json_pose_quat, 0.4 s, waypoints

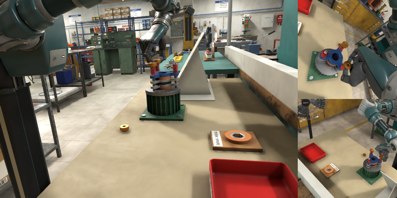R 467 -10 168, -2 1 -100, -62 -79 0, 12, tips 19 28 107, 17 65 108, 6 45 62, -10 43 56, -22 42 51. Base. Camera 484 -772 264, -6 96 -28, 100 5 -7
{"arm": {"position": [0.467, -0.010, 0.168], "rotation": [0.001, -0.945, 0.327, 0.009], "gripper": 0.012, "thumb": [0.019, 0.028, 0.107], "index": [0.017, 0.065, 0.108], "middle": [0.006, 0.045, 0.062], "ring": [-0.010, 0.043, 0.056], "little": [-0.022, 0.042, 0.051]}, "base": [0.000, 0.000, 0.000]}

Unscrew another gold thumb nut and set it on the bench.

{"arm": {"position": [0.469, -0.010, 0.168], "rotation": [-0.003, -0.791, 0.612, -0.001], "gripper": 0.018, "thumb": [0.018, 0.023, 0.107], "index": [0.017, 0.069, 0.108], "middle": [0.006, 0.045, 0.063], "ring": [-0.011, 0.043, 0.056], "little": [-0.021, 0.041, 0.051]}}
